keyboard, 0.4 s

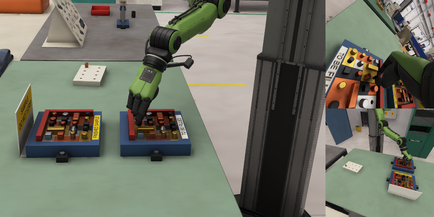R -44 497 1090, -23 97 7, -29 0 -96, 1, tips 15 34 124, 16 56 126, 7 45 63, -10 43 55. Base. Camera 558, 1 39 92, 100 -4 0

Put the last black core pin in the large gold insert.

> d1 f8 z4 thumb -2 -17 4 index -3 17 6
